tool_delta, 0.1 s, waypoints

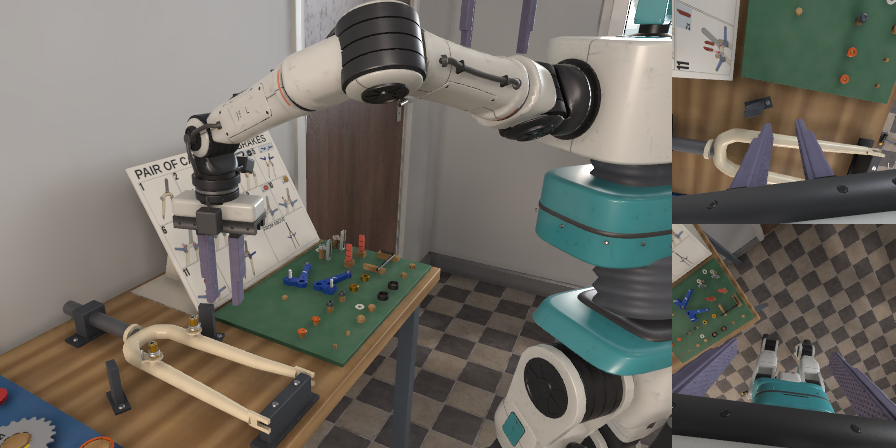R 325 43 1093, 0 100 0, 94 0 34, 128. L -174 408 712, 0 100 0, 98 0 -19, 32. Base. Camera 513, 0 37 93, 100 -1 0

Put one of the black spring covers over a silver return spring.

R500500501500500500500 L560570505500500510500
